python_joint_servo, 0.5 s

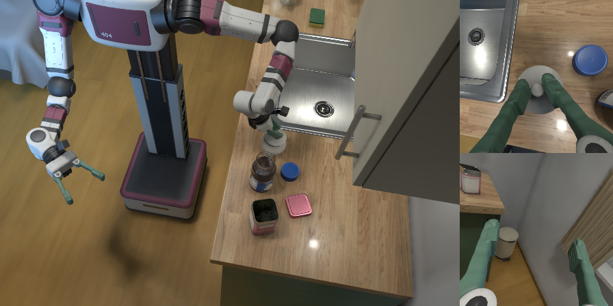R joints 25 2 66 -97 52 -91, 562 1 1080, 52 84 -14, 85 -51 11, 98. L joints -22 82 111 -132 93 127, 208 529 1018, -18 52 -83, 95 33 0, 18. Torso joints 897. Camera 1024 475 2162, -52 -6 -85, -18 98 3
right.servo_j([0.434, 0.030, 1.148, -1.693, 0.909, -1.580])
right.gripper.move(0.098)
left.servo_j([-0.382, 1.427, 1.933, -2.296, 1.620, 2.224])
left.gripper.move(0.018)
torso.move(0.897)

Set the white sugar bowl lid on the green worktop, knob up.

right.servo_j([0.432, 0.029, 1.152, -1.696, 0.909, -1.578])
left.servo_j([-0.467, 1.574, 1.611, -2.173, 1.244, 1.891])
left.gripper.move(0.000)
